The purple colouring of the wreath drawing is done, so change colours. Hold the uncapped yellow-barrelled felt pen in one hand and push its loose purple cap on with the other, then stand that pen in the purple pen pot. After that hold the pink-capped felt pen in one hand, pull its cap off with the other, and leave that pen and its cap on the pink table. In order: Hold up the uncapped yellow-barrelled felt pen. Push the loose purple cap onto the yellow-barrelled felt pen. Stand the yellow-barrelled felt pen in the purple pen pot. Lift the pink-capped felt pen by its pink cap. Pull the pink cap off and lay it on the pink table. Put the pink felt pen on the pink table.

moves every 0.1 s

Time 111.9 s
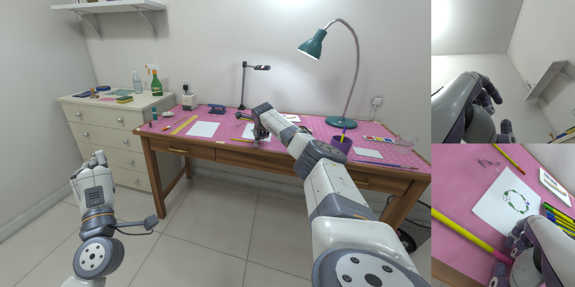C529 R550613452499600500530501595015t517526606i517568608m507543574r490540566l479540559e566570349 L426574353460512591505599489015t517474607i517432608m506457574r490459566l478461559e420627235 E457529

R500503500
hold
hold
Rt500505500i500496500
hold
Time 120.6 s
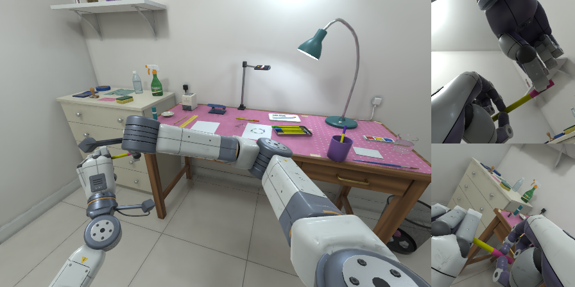C529 R437578374478591534461460583000t518536606i519554608m507545563r490543556l478542551e535571354 L419577367461512591507599490000t518463605i519447607m507457571r490459563l479460557e417619244 E457529

Lt503479487i505521485m500500497r500500497l500500498
Lm500500497l500500498
Lm500500497r500500497l500500498
Lt503479486i505520484m500500497l500499498
Lm500500497r500499497l500499498
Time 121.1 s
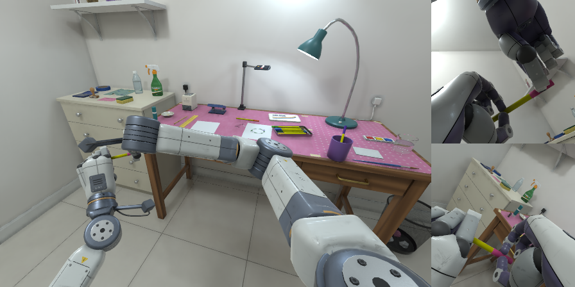C529 R437578374478591534461460583000t518536606i519554608m507545563r490543556l478542551e535571354 L419577367461512591506599490000t518463606i519448608m507456567r490460559l479460553e417619244 E457529

hold
R501500500 Lm500500497l500499498
R504500502t501513495i504485487 Li505520483m500499498r499499499
R507500503
R510500504
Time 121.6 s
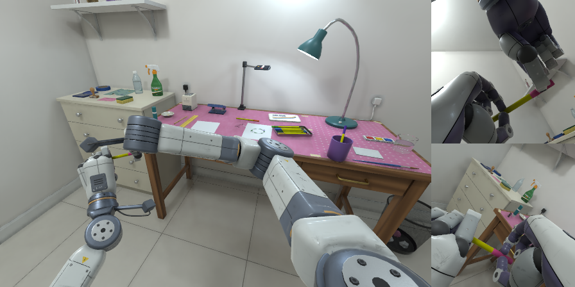C529 R438578374478591534461460583000t518536606i519554608m507545563r490543556l478542551e536571354 L420577367462512592506599490000t518463606i519448608m507456564r490458557l478459551e417619244 E457529

R512500505 Lm500499499r500499499l500499500
R511500505
R512499506
R512499506
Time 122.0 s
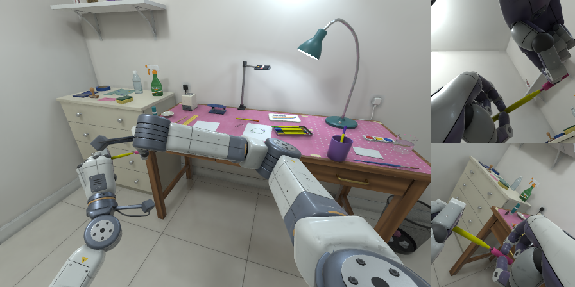C529 R442578376478591534461460583000t518536606i519554608m507545563r490543556l478542551e541571354 L419577367461512591506599490000t518463606i519448608m507455563r490457556l478458551e417619244 E457529

R513499505
R512500505
R510500504
hold
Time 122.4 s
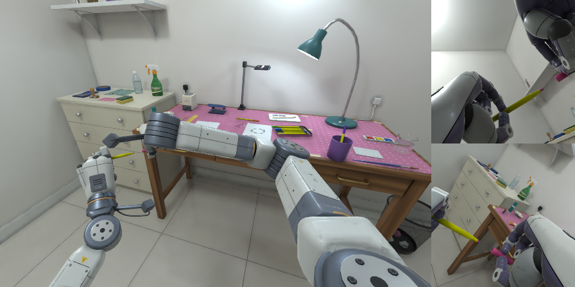C529 R447578378478591534461460583000t518536606i519554608m507545563r490543556l478542551e546571353 L419577367461512591506599490000t518463606i519448608m507455563r490457556l478458551e417619244 E457529

hold
R500500500
hold
R502500501
R512501507501503499500
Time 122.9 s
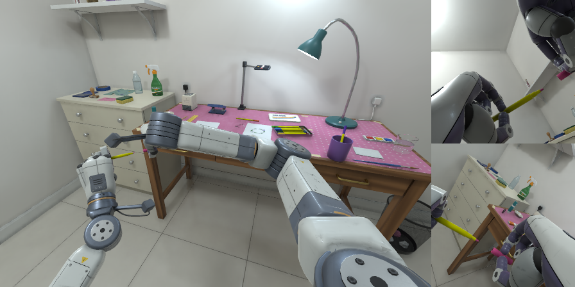C529 R447578378478591534461460583000t518536606i519554608m507545563r490543556l478542551e546571353 L419577367461512591506599490000t518463606i519448608m507455563r490457556l478458551e417619244 E457529

R525502513501506499500
R540504521501509500500
R550505525500510500500e541495492
R555505528500511499500e546494489
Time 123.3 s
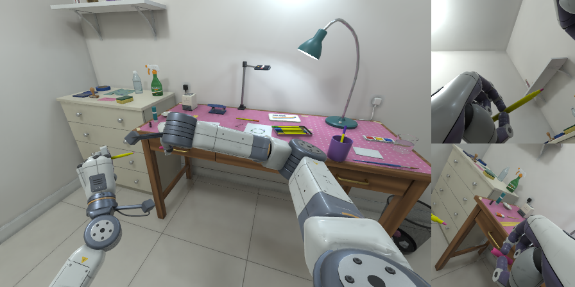C529 R461579386482591537470459586000t518536606i519554608m507545563r490543556l478542551e557570351 L419577367461512591506599490000t518463606i519448608m507455563r490457556l478458551e417619244 E457529

R554504528500511499500e543494487
R554504528501512499500e539494486
R555506529501512499500e539495484
R554505528501512499500e535494484
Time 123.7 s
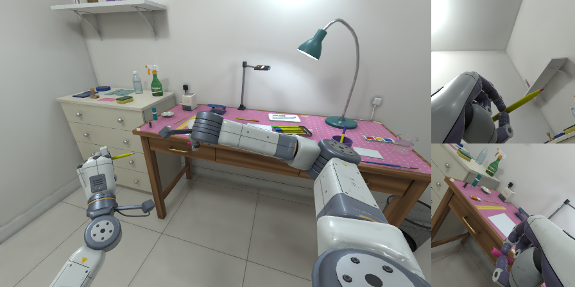C529 R480581395488591540481459589000t518536606i519554608m507545563r490543556l478542551e573568346 L419577367461512591506599490000t518463606i519448608m507455563r490457556l478458551e417619244 E457529

R555504529501512499500
R554505528501511499500
R555505529500511499500 L500499500
R554505528500512499500
